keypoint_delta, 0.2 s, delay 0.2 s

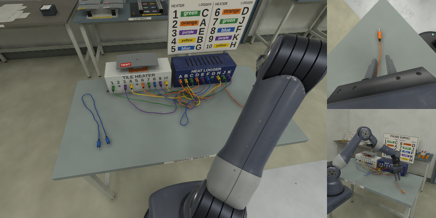R 473 562 496, 33 94 -10, -29 0 -96, 25. Base. Head -9 50. Camera 648, 1 77 64, 100 -1 0

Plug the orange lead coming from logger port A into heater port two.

R574526478506499475486500484 B500500500
